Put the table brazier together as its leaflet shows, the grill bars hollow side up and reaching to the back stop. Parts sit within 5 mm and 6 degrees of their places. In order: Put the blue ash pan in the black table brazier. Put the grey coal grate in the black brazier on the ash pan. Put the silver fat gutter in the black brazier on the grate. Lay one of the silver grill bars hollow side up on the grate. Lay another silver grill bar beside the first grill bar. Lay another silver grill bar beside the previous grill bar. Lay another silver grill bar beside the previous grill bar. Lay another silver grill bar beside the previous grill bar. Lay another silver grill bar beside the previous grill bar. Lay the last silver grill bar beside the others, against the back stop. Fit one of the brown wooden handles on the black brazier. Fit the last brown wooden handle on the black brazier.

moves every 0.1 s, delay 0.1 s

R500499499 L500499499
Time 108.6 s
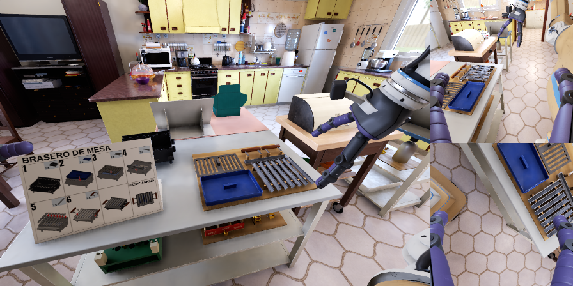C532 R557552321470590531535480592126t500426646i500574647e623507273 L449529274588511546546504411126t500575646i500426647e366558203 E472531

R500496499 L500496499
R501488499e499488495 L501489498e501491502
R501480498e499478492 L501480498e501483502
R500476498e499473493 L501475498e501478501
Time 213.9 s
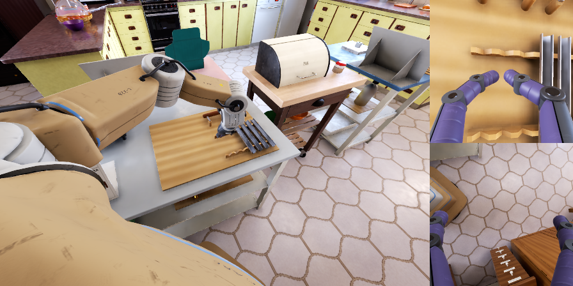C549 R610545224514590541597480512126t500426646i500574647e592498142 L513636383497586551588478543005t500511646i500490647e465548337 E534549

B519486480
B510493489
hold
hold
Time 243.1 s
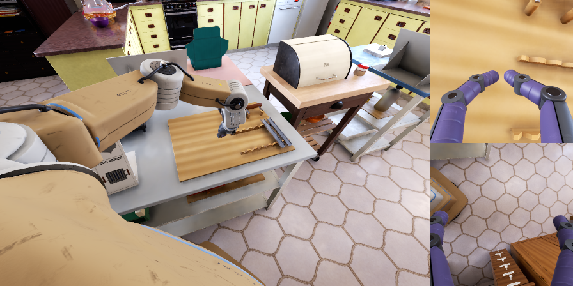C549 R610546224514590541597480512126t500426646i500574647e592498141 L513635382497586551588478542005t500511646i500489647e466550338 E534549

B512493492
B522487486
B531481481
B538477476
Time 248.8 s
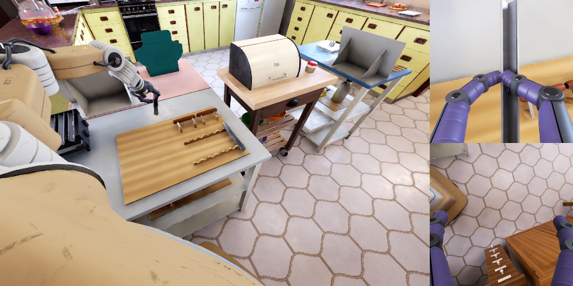C549 R611545224514590541597480512126t500426646i500574647e595498141 L425614418506584554594477525000t500507644i500495645e403539331 E534549

L468495511501501501500
L478495507501501501500
L489497503
hold
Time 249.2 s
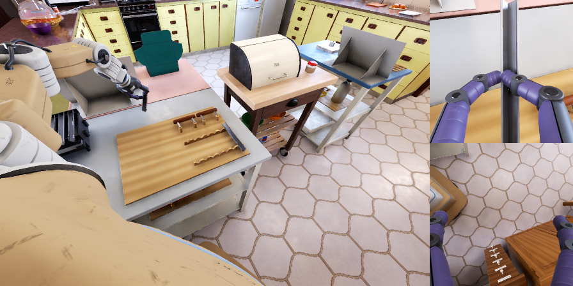C549 R611545224514590541597480512126t500426646i500574647e595498141 L413613423506584554595478523000t500507644i500495645e403540331 E534549

hold
hold
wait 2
L502497498i500534476
L503497498
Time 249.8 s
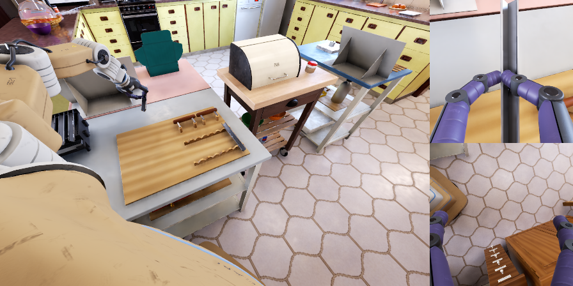C549 R611545224514590541597480512126t500426646i500574647e595498141 L413613423506584554595478523000t500507644i500495645e403540331 E534549

hold
hold
hold
B499501501
B494505504
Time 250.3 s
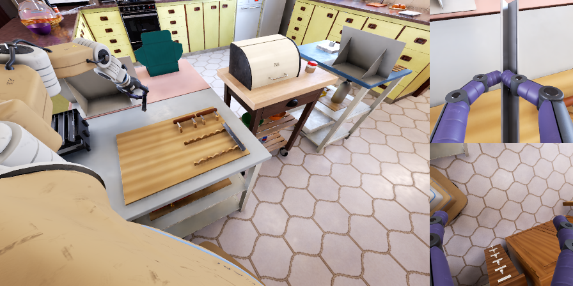C549 R611545224514590541597480512126t500426646i500574647e595498141 L413613423506584554595478523000t500507644i500495645e403540331 E534549

B486510509
L498498497 B477516515
B469522520
B462527524
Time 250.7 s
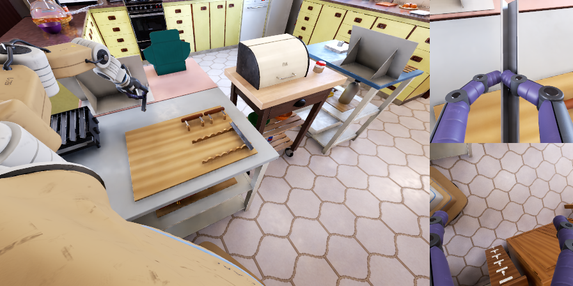C549 R610545223514590541597480512126t500426646i500574647e594498141 L412612422506584554595478523000t500507644i500495645e404539332 E534549

B456531528
B452534531
B450535532
B449536533
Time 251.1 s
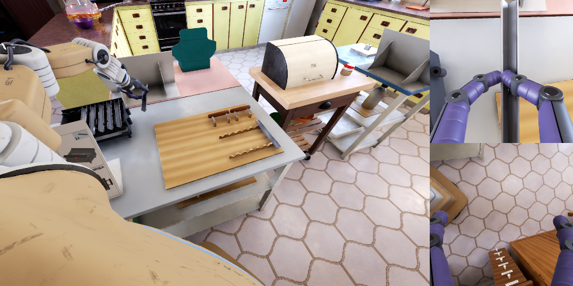C549 R610545224514590541597480512126t500426646i500574647e596498141 L413613422506584554595478523000t500507644i500495645e407540333 E534549

B450536532
Lt500476484i500534477 B452534531
B456531528
B461527525
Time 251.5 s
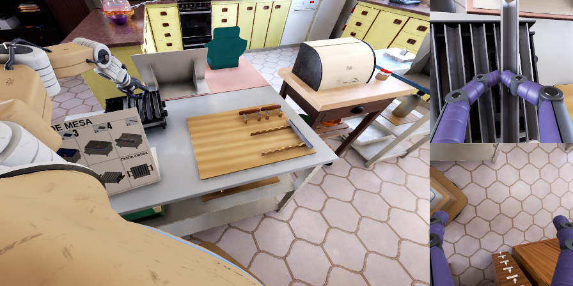C549 R611545224514590541597479512126t500426646i500574647e597498141 L414613422506584554595478523000t500507644i500494645e408540333 E534549

B468523521
B475518516
B484512510
hold
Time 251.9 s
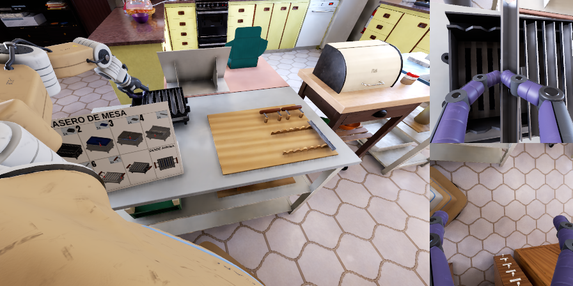C549 R611545224514590541597479512126t500426646i500574647e596498142 L414613423506584555595478523000t500507644i500494646e405540332 E534549

hold
hold
hold
hold
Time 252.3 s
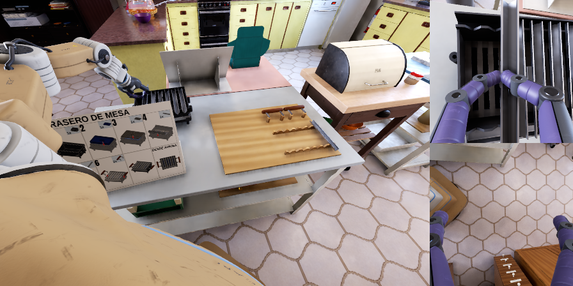C549 R611545224514590541597480512126t500426646i500574647e594498141 L414612423506584554595478523000t500507644i500494646e403539331 E534549

hold
hold
hold
L501502495499499502500
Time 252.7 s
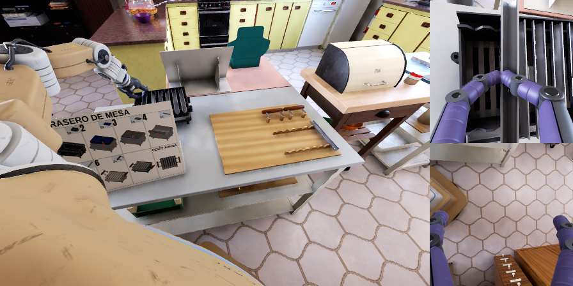C549 R611545224514590541597479512126t500426646i500574647e595498141 L413613423506584554595478523000t500507644i500494646e403540331 E534549

L500507492499497504500
L498514493499497504500
L498518496499498503500
L499518499499499502500
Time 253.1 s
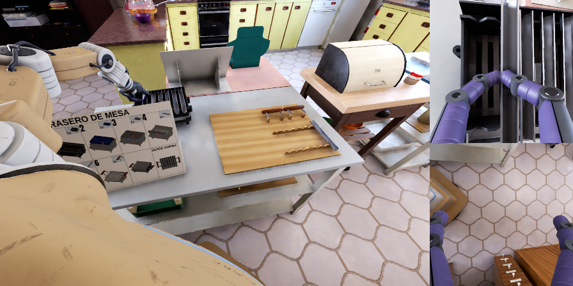C549 R611545224514590541597480512126t500426646i500574647e595498142 L413618421501585553595483527000t500507644i500494646e403540331 E534549

L500513501t500481489i500527484
L500506501t500493497i500510496
Lt500501500i500499500
Lt500502500
